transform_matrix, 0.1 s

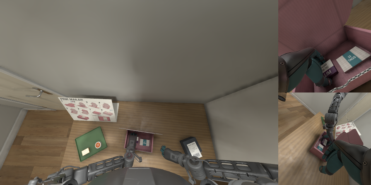R 60 -203 174, 12 -10 -99, 19 98 -8, 25, tips 15 27 124, 20 67 125, 4 67 125, -13 68 122. L 124 42 19, 1 0 -100, -99 13 -1, 52, tips 15 -11 124, 21 -78 126, 4 -78 125, -13 -77 122. Base. Head 0 69. Camera 216 0 951, 36 0 -93, 0 -100 0
right matrix: -0.975 0.186 0.122 0.060 0.174 0.979 -0.104 -0.203 -0.139 -0.080 -0.987 0.174; gripper: 0.025; thumb: 0.015 0.027 0.124; index: 0.020 0.067 0.125; middle: 0.004 0.067 0.125; ring: -0.013 0.068 0.122
left matrix: -0.131 -0.991 0.007 0.124 -0.991 0.131 0.003 0.042 -0.004 -0.006 -1.000 0.019; gripper: 0.052; thumb: 0.015 -0.011 0.124; index: 0.021 -0.078 0.126; middle: 0.004 -0.078 0.125; ring: -0.013 -0.077 0.122
base: 0.000 0.000 0.000
head: -0.002 1.200

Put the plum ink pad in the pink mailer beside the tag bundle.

right index: 0.020 0.066 0.125
left matrix: -0.131 -0.991 0.006 0.124 -0.991 0.131 0.003 0.042 -0.004 -0.006 -1.000 0.024; gripper: 0.072; thumb: 0.015 -0.001 0.124; index: 0.021 -0.090 0.126; middle: 0.004 -0.089 0.125; ring: -0.013 -0.090 0.122
head: -0.001 1.200
